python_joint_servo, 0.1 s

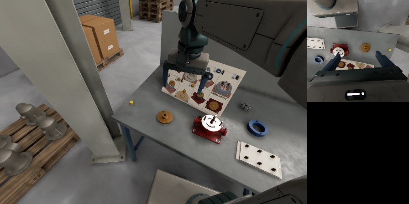R joints -33 -4 -1 100 0 84 33, 363 195 1216, 0 0 -100, 0 100 0, 110. Torso joints 505. Base. Camera -1 176 1516, 64 22 -74, 32 -95 0
arm.servo_j([-0.583, -0.078, -0.011, 1.750, -0.001, 1.470, 0.572])
arm.gripper.move(0.110)
torso.move(0.505)
base.move(0.000, 0.000, 0.000)

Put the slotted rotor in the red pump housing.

arm.servo_j([-0.572, -0.077, -0.023, 1.752, -0.002, 1.467, 0.558])
